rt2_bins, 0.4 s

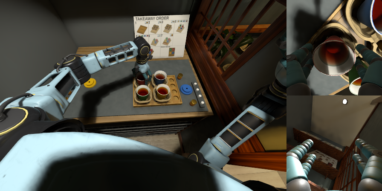R 369 -228 1410, 10 33 94, 4 -94 33, 85, tips 18 -50 131, 19 50 131, -19 50 131, -19 -50 131. L 532 156 952, 0 0 -100, -41 -91 0, 86, tips 18 52 131, 19 -51 131, -19 -51 131, -19 51 131. Base. Head 17 60. Camera 117 20 1471, 48 15 -87, 29 -96 0

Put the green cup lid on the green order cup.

0 128 128 128 128 128 128 61 128 128 128 128 128 128 128 128 128 128 128 128 128 129 134 128 128 128 59 128 128 128 128 128 128 128 128 128 128 128 128 128 128 128 128 128
